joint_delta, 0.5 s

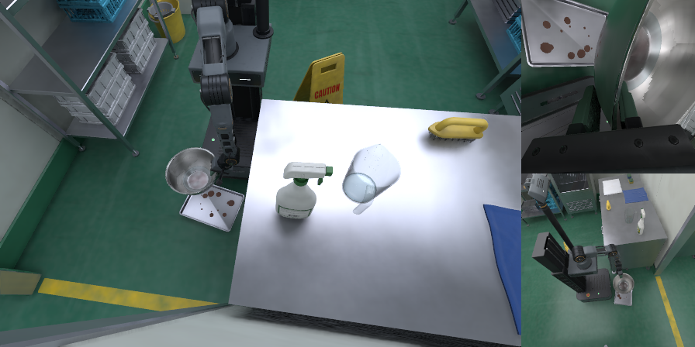R joints -12 103 75 -84 35 -95, 418 -32 472, 9 -56 -82, 15 -81 57, 25. Torso joints 500. Camera 941 308 1551, -45 -9 -89, -13 99 -4

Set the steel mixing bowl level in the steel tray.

R492530461515517490475
